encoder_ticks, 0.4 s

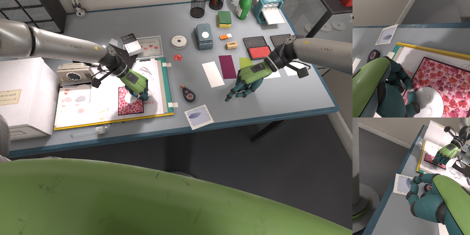R joints 82 28 -122 61 -26 72 83, 496 -148 93, -33 4 -94, -32 94 15, 0, tips 32 78 94, 28 109 121, 6 40 64, -10 38 59, -22 37 55. L joints 78 48 -126 81 -37 43 72, 450 259 3, 1 0 -100, 23 97 0, 0, tips 18 -35 106, 19 -55 108, 7 -44 70, -10 -41 62, -21 -40 56. Camera 107 14 681, 39 9 -92, 23 -97 0
2984,2367,659,2743,1752,2868,2992,0,32,78,94,28,109,121,6,40,64,-10,38,59,-22,37,55,2941,2600,612,2969,1624,2534,2864,0,18,-35,106,19,-55,108,7,-44,70,-10,-41,62,-21,-40,56

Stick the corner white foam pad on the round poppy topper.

2984,2367,659,2743,1752,2868,2992,0,32,78,94,28,108,121,6,40,64,-10,38,59,-22,38,56,2941,2600,612,2969,1624,2534,2864,0,18,-36,105,19,-53,106,7,-43,70,-10,-41,62,-21,-40,56
